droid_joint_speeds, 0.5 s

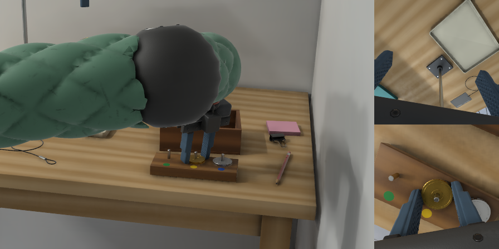R joints 101 27 -108 88 -74 69 -38, 851 -12 36, -1 18 -98, 100 9 0, 39. L joints 125 62 -111 97 107 -98 33, 756 466 289, 0 0 -100, 0 -100 0, 110. Torso joints 518. Camera 278 -1059 536, 44 83 -34, 89 -45 3

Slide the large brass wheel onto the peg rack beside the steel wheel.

[0.00, -0.01, 0.00, -0.01, 0.01, 0.01, -0.02, 0.56, 0.00, 0.00, 0.00, 0.00, 0.00, 0.00, 0.00, 0.00, 0.000]
